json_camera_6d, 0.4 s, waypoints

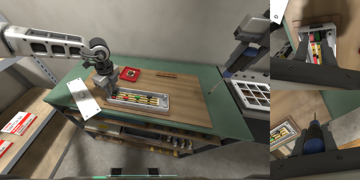R 315 -77 304, 0 64 77, 88 36 -30, 29. L -116 1 483, 0 63 77, 53 -66 53, 26. Base. Head 0 50. Camera 449, 0 -64 -77
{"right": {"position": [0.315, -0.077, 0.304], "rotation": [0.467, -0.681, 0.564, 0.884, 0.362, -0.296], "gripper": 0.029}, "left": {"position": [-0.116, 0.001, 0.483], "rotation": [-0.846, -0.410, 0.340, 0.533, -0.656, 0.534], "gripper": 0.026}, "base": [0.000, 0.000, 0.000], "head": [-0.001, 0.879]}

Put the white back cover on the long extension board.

{"right": {"position": [0.314, -0.078, 0.304], "rotation": [0.467, -0.681, 0.564, 0.884, 0.362, -0.296], "gripper": 0.000}, "left": {"position": [-0.216, -0.005, 0.488], "rotation": [-0.727, -0.532, 0.434, 0.686, -0.562, 0.462], "gripper": 0.029}, "base": [0.000, 0.000, 0.000], "head": [0.005, 0.862]}
